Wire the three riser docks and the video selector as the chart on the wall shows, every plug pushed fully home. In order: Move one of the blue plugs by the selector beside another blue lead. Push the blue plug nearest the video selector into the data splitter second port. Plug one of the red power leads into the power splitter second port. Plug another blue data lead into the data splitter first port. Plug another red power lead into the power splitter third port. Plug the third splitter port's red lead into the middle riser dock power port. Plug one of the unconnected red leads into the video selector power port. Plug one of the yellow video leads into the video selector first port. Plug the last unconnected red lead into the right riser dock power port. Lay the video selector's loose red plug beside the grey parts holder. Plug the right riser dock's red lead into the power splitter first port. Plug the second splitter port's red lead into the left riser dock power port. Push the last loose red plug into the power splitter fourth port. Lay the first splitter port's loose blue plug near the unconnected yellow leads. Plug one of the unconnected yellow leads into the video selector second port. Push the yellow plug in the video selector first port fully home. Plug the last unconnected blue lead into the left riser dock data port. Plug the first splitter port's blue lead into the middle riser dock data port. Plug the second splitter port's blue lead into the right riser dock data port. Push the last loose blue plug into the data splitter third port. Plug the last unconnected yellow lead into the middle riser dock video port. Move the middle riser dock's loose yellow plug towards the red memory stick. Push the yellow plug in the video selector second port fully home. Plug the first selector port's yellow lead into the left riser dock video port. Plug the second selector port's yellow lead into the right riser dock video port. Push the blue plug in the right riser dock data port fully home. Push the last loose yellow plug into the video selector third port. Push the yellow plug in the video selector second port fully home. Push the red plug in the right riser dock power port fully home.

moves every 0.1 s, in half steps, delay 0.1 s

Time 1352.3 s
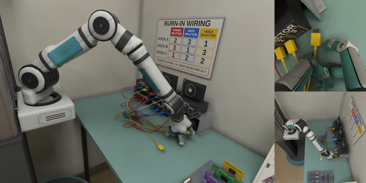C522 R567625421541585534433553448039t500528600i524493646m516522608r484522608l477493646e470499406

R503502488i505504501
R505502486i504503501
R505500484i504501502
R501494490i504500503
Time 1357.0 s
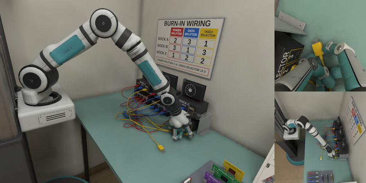C522 R572624422551586507414551497039t500528600i518495646m516522608r484522608l483495647e469497414

Ri496500499l503500497
Ri496499499
Ri496499500
hold
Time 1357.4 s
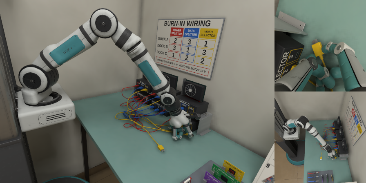C522 R572624422551586507414551497039t500528599i517494647m516522608r484522608l483495646e469497414

hold
Ri496502499l507502500
Ri482507489l514504494
hold
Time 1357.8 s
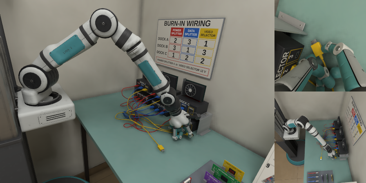C522 R572624422551586507414551497039t500528600i517494647m516522608r484522608l483495647e469497414

Ri483505489
R496500498i484502491l514501493
Rl514501493
Ri485501492
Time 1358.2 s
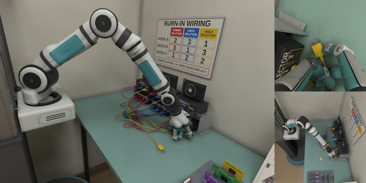C522 R571624422551586507414551497039t500528599i515497646m516522608r484522608l483497647e468497414

Rl515503492
hold
hold
R498492500
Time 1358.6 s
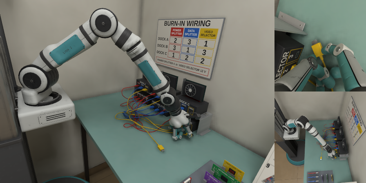C522 R571624422551586507414551497039t500528600i515496646m516522608r484522608l483497647e468497414

R498486498
R501480492500494500500
R509480481500488500500
R519480462500484500500
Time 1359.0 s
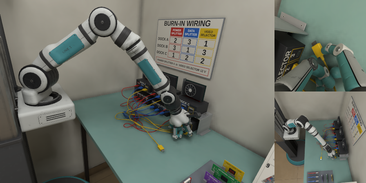C522 R572621421550586508414551494039t500528599i515496646m516522608r484522608l483499646e467496413

R526484444500480500500
R527486438500474500500
R521490442500470498500
R509494457498466498500
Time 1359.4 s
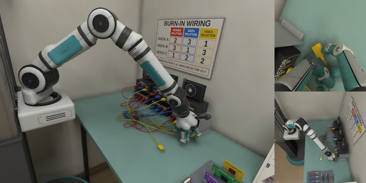C522 R577618409548586517416551480039t500528599i515496646m516522608r484522608l483499646e470499404

R498496472498464498500
R489496487500464498500
R482500495500464498500
R480500502500462498500
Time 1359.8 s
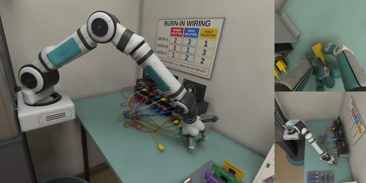C522 R576618404543586528425551458039t500528600i515496646m516522608r484522608l483499646e471501399

R479500508500462498500
R474500520500464498500
R471502534500466496500
R474506550500476496500
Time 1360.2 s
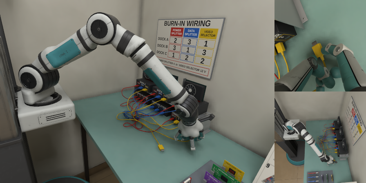C522 R571619408535585539441552439039t500528599i515496646m516522608r484522608l483499646e471502398

R479508562500488498500
R487506563500504500500
R494506557502516500500
R497504542502518500500
